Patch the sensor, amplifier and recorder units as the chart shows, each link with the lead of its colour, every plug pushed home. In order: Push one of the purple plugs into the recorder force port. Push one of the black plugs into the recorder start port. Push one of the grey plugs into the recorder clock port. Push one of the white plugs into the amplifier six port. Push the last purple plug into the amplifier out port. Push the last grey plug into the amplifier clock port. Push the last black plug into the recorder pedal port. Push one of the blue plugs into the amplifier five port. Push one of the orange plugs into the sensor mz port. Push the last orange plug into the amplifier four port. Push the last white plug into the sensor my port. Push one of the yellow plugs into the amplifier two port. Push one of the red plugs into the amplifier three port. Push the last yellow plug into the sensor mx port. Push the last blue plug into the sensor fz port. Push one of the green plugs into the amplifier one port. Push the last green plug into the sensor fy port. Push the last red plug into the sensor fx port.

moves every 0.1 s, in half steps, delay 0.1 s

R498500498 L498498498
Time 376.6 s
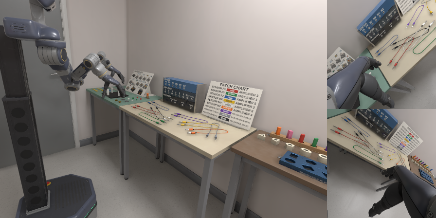C518 R424569510500600500586500551096t515488623i521606624m504606625r487607622l472604602e352557532 L402566617500600500414500449096t515512623i521394624m504394625r487393622l472396602e320564615

R500506498 L498504498
R500518498e500518500 L500518498e500518500
R498534498e502534500 L500534496e502536500
R498544498e500544500 L500542496e500544500
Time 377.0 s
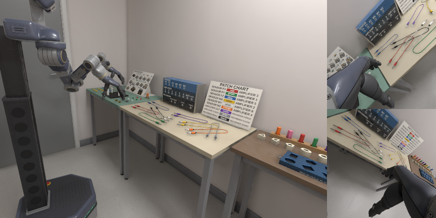C518 R424573510500600500586500551096t515488623i521606624m504606625r487607622l472604602e351561532 L402571617500600500414500449096t515512623i521394624m504394625r487393622l472396602e320568615

R500542498e500542500 L500540498e500542500
R498532496e506538504 L498532498e504536504
R498516496e508522504 L498516498e504520504
hold
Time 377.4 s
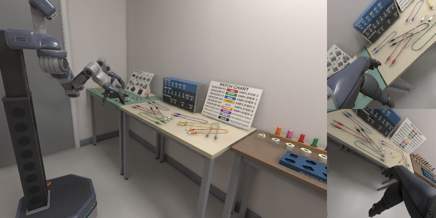C518 R424581510500600500586500551096t515488623i521606624m504606625r487607622l472604602e352568532 L402578617500600500414500449096t515512623i521394624m504394625r487393622l472396602e320576615

R500500498
hold
hold
hold
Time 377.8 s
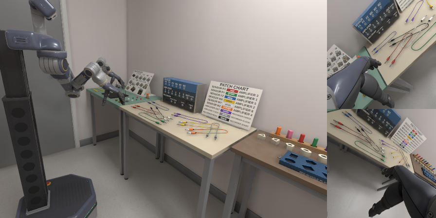C518 R424581510500600500586500551096t515488623i521606624m504606625r487607622l472604602e352568532 L402578617500600500414500449096t515512623i521394624m504394625r487393622l472396602e320576615

Rm500497500
Ri498500500m500480498r500487501l500497502
Ri496500500m501453483r500460494l502476507
Ri495500500m502444459r502439468l506444494
Rm502461454r503450451l507439465
Ri498500500m501485468r502476453l504463454
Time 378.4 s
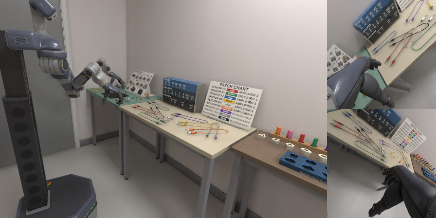C518 R424581510500600500586500551075t515488623i517605624m505550597r488552603l476560605e351568532 L402578617500600500414500449096t515512623i521394624m504394625r487393622l472396602e320576615

Rl501491465
Rm500500496r500500491l500500488
Rt500501500i500498500l501501495
R514498506504496502500t500510501i500490501 L484494510496494500500
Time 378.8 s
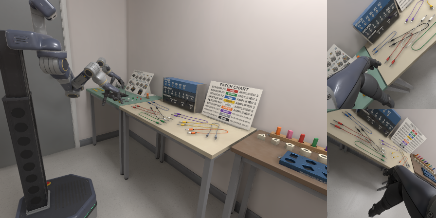C518 R424581510500600500586500551072t515488623i515605624m506544575r490540567l478538562e351568532 L402578617500600500414500449096t515512623i521394624m504394625r487393622l472396602e320576615

R536496520510492506500t500513501i500488501 L462488526492488498500
R556496534514486510500t500514499i500485494 L442482544486480496500
R572496544518482512500t500512494i500486488e594460523 L426478558482474496500
R582494552520480514500t500513486i500487484e600452517 L416474565480470494500
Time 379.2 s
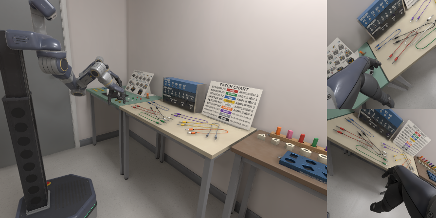C518 R434580517493600507581501558048t515503623i516587622m506544574r490540567l479539560e368562537 L393575624502600492421497439096t515512623i521394624m504394625r487393622l472396602e313578615

R586494553522478516500t501511485i501489489e600452507 L410474569478468492500
R588494553522478516500t501510488i501490494e596454497 L410474569478468492500
R586494551520480516500t501512494i501491498e590454489 L410474569480468492500
R576494546516482514500t501508498e578460484 L412474569482468490500e446486510
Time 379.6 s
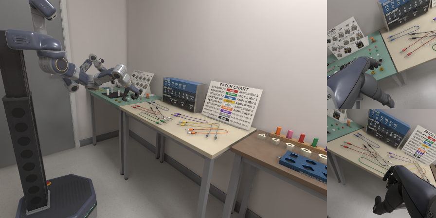C518 R453579530478595520570501571026t516518607i517572608m506544574r490540567l479539560e390552537 L374569639513596477437490423096t515512623i521394624m504394625r487393622l472396602e304578614

R562496540514486512500t501509499i501495500e564468482 L414474567482468488500e428474516
R536498524510492508500t499500500i501498499r500500499 L422476558486470488500e426470514
R510498508t499494500i500499500 L434480548488476490500e434472508
Rt500500501i500498500 L458486528492484494500e458478504
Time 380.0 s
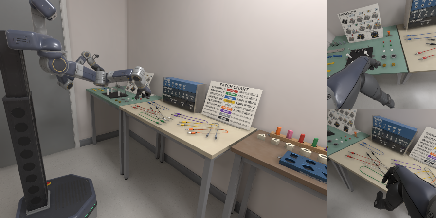C518 R464578537468591526563500577015t517525606i518567607m506544574r490540566l479539560e399547534 L357564654528591470456484412096t515512623i521394624m504394625r487393622l472396602e288572617

R498500498t501503500 L484494508
Rt501504500
Rt501504499
Rt500507497i501493497m500500498r500501499l500500499
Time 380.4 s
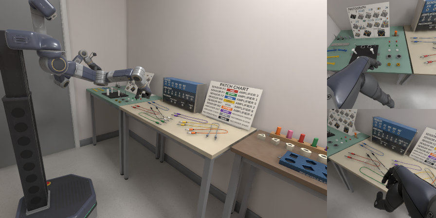C518 R464578537468591526564500577014t517526607i518566607m506544574r490540566l479539560e399547534 L353563656531590469460482410096t515512623i521394624m504394625r487393622l472396602e286571617

Rt500499500i500500501m500500499
Rt500499501i500501501m500500501r500500501l501500500 L496498496
R496498496t500498501r500500501l500500501 L496496496
Rm500500501
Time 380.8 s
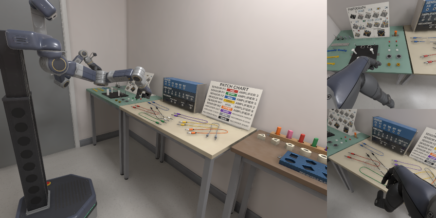C518 R463578537469591526564500577012t517528606i518565608m506544574r490540566l479539559e399547534 L353563656530590469460482410096t515512623i521394624m504394625r487393622l472396602e286571617

L500498496
R500500496
hold
B501500500
B505499501
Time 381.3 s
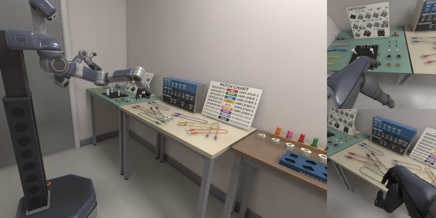C518 R463578537469591526564500577011t517528606i518565608m506544574r490540566l478539560e399547534 L353563656530590469459483410096t515512623i521394624m504394625r487393622l472396602e286571617

B512496504
B520494506
B527492508
B534491510
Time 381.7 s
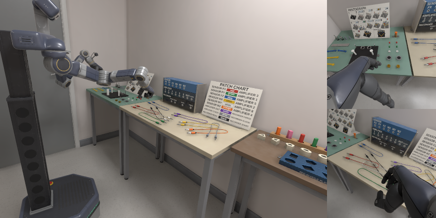C518 R471578541468591526563500578011t517528606i518565608m506544574r490540566l478539560e407547537 L358563659531590469461483410096t515512623i521394624m504394625r487393622l472396602e293571618

B540489512
B545488513
B549487514
B553486515
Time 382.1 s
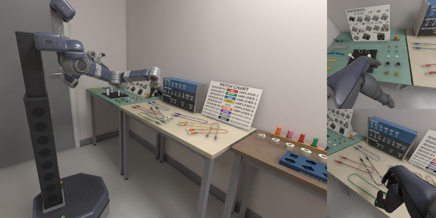C518 R489578553467591524559500581011t517528606i518565608m506544574r490540566l478539560e425547547 L372563666532590471465483408096t515512623i521394624m504394625r487393622l472396602e308571623

B555485516
B557485516
B557485516
B556485516
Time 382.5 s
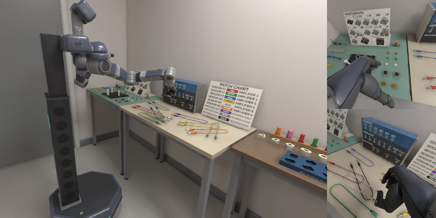C518 R512578569466591522555500583011t517528606i518565608m506544574r490540566l478539560e448547559 L390563676534590472469482406096t515512623i521394624m504394625r487393622l472396602e327571630

B554485516
B552486515
B548487514
B543488512
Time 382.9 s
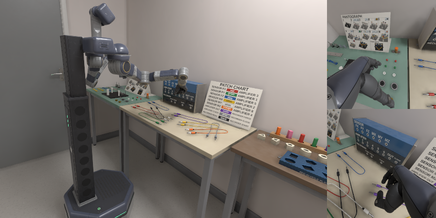C518 R532578585465591521551500586011t517528606i518565608m506544574r490540566l478539560e469547572 L405563686535590474474482405096t515512623i521394624m504394625r487393622l472396602e345571637

B537490511
B531492509
B524493507
B517495505
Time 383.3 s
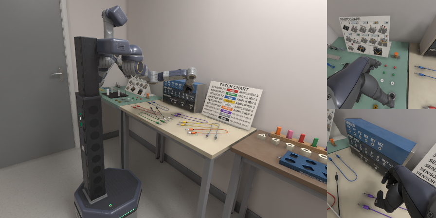C518 R544578595464591520549500587011t517528606i518565608m506544574r490540566l478539560e481547581 L414563692536590475477482404096t515512623i521394624m504394625r487393622l472396602e355571641

B510497503
hold
hold
R498524498
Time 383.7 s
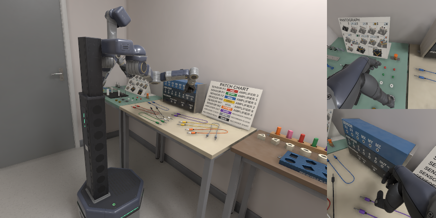C518 R546578597464591520548500588011t517528606i518565608m506544574r490540566l478539560e483547582 L415563693536590475477483404096t515512623i521394624m504394625r487393622l472396602e357571642

R500556500
R502582502
R502596500e490538486
R498598500e490536486
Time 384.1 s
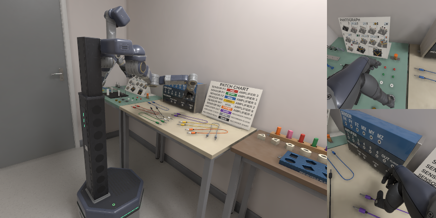C518 R546592598464591519548500588011t517528606i518565608m506544574r490540566l478539560e482553580 L415563693536590475477482404096t515512623i521394624m504394625r487393622l472396602e357571642

R494592502e490536484
R490574502e488530486
R490554502
R494528500
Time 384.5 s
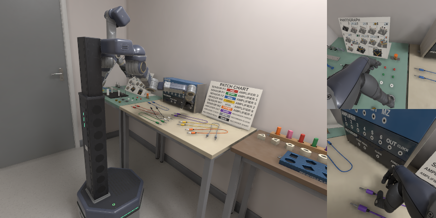C518 R545612599464591520548500588011t517528606i518565608m506544574r490540566l478539560e479561576 L415563693536590475477483404096t515512623i521394624m504394625r487393622l472396602e357571642

R498508498
hold
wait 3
R502498498
hold
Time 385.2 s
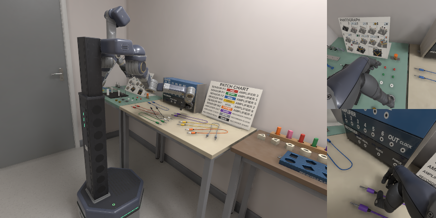C518 R544613599464591520548500588011t517528606i518565608m506544574r490540566l478539560e478562576 L415563693536590475477482404096t515512623i521394624m504394625r487393622l472396602e357571642

hold
hold
R492518502500498500500
R482536506
R476548510
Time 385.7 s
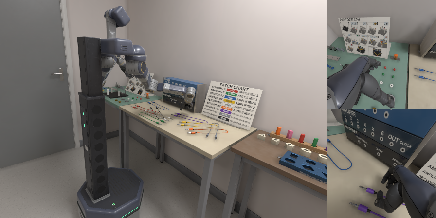C518 R543616599464591519547500588011t517528606i518565608m506544574r490540566l478539560e477564576 L415563693536590475477482404096t515512623i521394624m504394625r487393622l472396602e357571642

R474548510
R482540506e484512496
R492528502e494504498
R496514500
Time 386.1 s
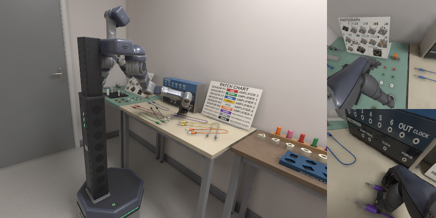C518 R539625602464591519547500588011t517528606i518565608m506544574r490540566l478539560e474567574 L415563693536590475477482404096t515512623i521394624m504394625r487393622l472396602e357571642

R498504498
hold
hold
hold
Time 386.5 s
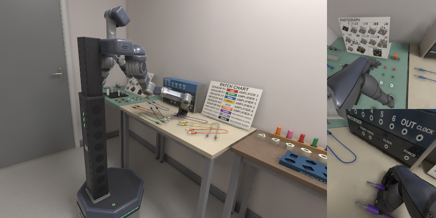C518 R539627602464591519547500588011t517528606i518565608m506544574r490540566l478539560e473567574 L415563693536590475477482404096t515512623i521394624m504394625r487393622l472396602e357571642

R500502496
R500504498
R500506498
R500508498t500500501i499501500
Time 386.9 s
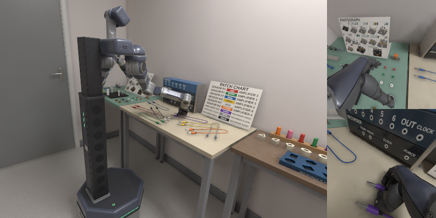C518 R539627602464591519547500588011t518528606i518565607m506544574r490540566l478539560e473567574 L415563693536590475477483404096t515512623i521394624m504394625r487393622l472396602e357571642

R500500498
hold
hold
R500500498
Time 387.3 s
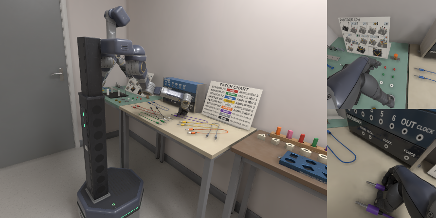C518 R539627602464591519547500588011t518528606i517566607m506544574r490540566l478539560e473567574 L415563693536590475477482404096t515512623i521394624m504394625r487393622l472396602e357571642

hold
hold
hold
R500502498t499501500
R500504498t500507498i501494498m500500499r500500499l501500499
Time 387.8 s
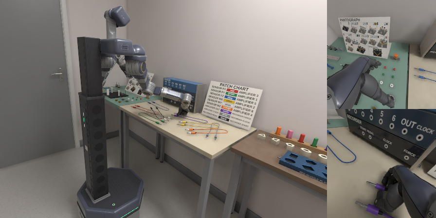C518 R539627602464591519547500588011t518528606i517566608m506544574r490540566l478539560e474567574 L415563693536590475477482404096t515512623i521394624m504394625r487393622l472396602e357571642

Rt501514494i503487494m500500497r500500497l501500497
R500504498t502521490i504482490
Rt502518491i503485491m500500497r500500497l501500497
Rt501515494i502487494m500500497r500500497l501500497
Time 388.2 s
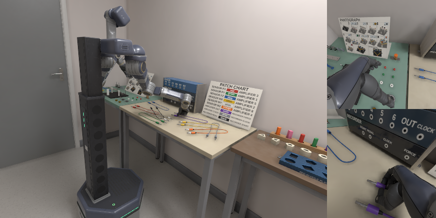C518 R539627602464591519547500588000t518536604i519559605m506544572r490540563l479539557e474567574 L415563693536590475477482404096t515512623i521394624m504394625r487393622l472396602e357571642

Rt501516492i503485492m500500497
Ri503484491m500500497r500500497l500500498
Rt502517490i504482490m500500497r500500497l500500498
Rm500500497l500500498
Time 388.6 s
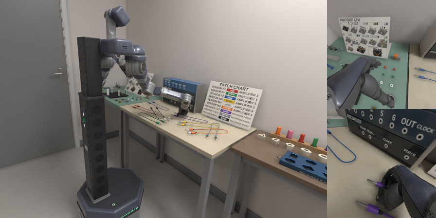C518 R539627602464591519548500588000t518538605i519560606m506544568r490540560l479539554e474567574 L415563693536590475477483404096t515512623i521394624m504394625r487393622l472396602e357571642

R500498498
R500482498m500500497r500501498l500501499
R500458498t502515490i504483490l500501499
R498430498500502500500t501511493i503487493m500501497r500501498l500501498
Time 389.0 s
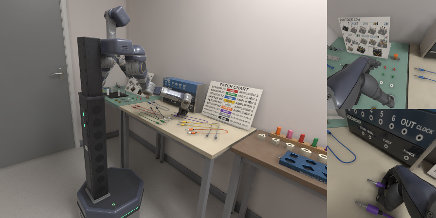C518 R539624602464591519548500588000t518538605i518560607m506544564r490541558l479540552e473566575 L415563693536590475477482404096t515512623i521394624m504394625r487393622l472396602e357571642

R496416496500506500500t501507496i502491496e490470522
R494430492496516502500m500501499r499501499l500501499e478470524
R492454488494528504500t501510494i498490494
R492470488494534506500t502513492i501488493r499502500l500501500
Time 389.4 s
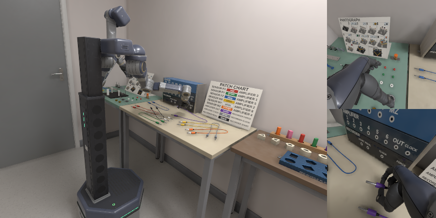C518 R538609601466592521556502583001t518536605i519559607m506545562r490541556l478541551e468561580 L415563693536590475477482404096t515512623i521394624m504394625r487393622l472396602e357571642

R492478488492534508500t502515491i502486492
R492484488492534508500t502514492i503487492r500501499
R492486488494534506500t502509495i499490495r500501499l500501499
R494488490494534506500t502507496i498493496e468482510
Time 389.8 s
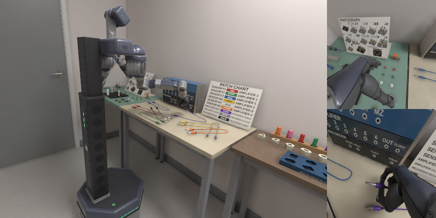C518 R536605599467591525576510565000t517537605i520559607m506545562r490543556l478542551e460558582 L415563693536590475477482404096t515512623i521394624m504394625r487393622l472396602e357571642

R496488494494534508500
R498490496496534508500l501500501
R502492496496534508500
R504492500496534508500
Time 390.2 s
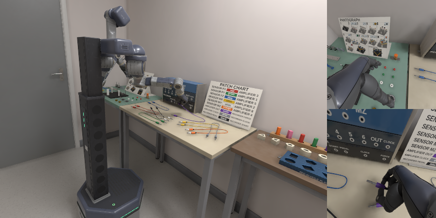C518 R536603598469590529588516545001t518536605i519559607m506545562r490543555l478542550e455555583 L415563693536590475477482404096t515512623i521394624m504394625r487393622l472396602e357571642

R506494502496534508500
R508496504498534510500e490474510
R512498506498534510500
R512500508498534508500
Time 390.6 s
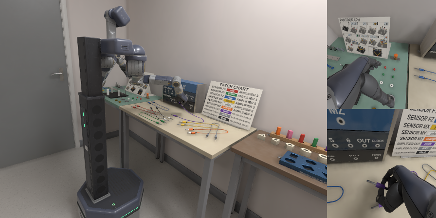C518 R538601600471589536596524517001t518536605i519559606m506545562r490544555l478542551e451549586 L415563693536590475477482404096t515512623i521394624m504394625r487393622l472396602e357571642

R512500508500534508500
R512500508500534510500
R510502506500534510500
R510504504502536508500
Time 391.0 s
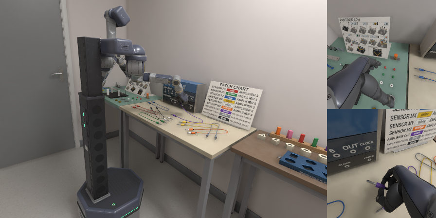C518 R540602602475587543595531491001t518536605i519559606m506545562r490544555l478542551e451546587 L415563693536590475477482404096t515512623i521394624m504394625r487393622l472396602e357571642

R508504506502536508500e500482506
R506506504502534510500e502482506
R506506502502534508500
R504508500504534508500
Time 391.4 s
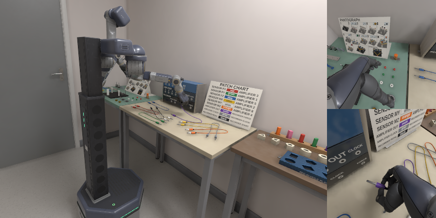C518 R542603604482585550586538467001t518536605i519559606m506545562r490544555l478542551e451542588 L415563693536590475477482404096t515512623i521394624m504394625r487393622l472396602e357571642

R502510502506534508500
R504510502504534508500
R506514504504534508500
R510520506506536508500e512496502
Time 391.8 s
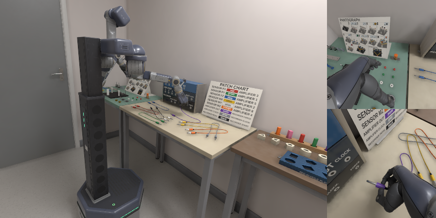C518 R544605605491582556572544447001t518536605i519559606m506545562r490544555l478542551e451542588 L415563693536590475477482404096t515512623i521394624m504394625r487393622l472396602e357571642

R516530512506534506500e520500502
R530544524506522504500
R544556534502510502500
R544542534t502509495i501492496
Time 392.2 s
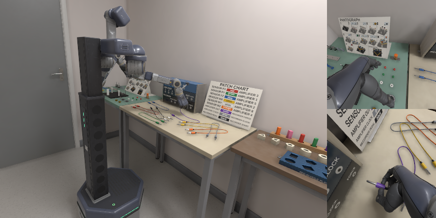C518 R549614610500580561558549435001t518536605i519559606m506545562r490544555l478542551e459545587 L415563693536590475477483404096t515512623i521394624m504394625r487393622l472396602e357571642

R534518528t502511494i502490495
R518504514t502513493i502488494
Ri502489494
Rt501508496i501493496
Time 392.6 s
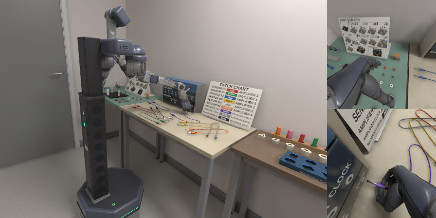C518 R556618616500580560558549435001t518536605i518559607m506545562r490544555l478542551e464546587 L415563693536590475477482404096t515512623i521394624m504394625r487393622l472396602e357571642

R500498498502500500500
hold
hold
R502498502
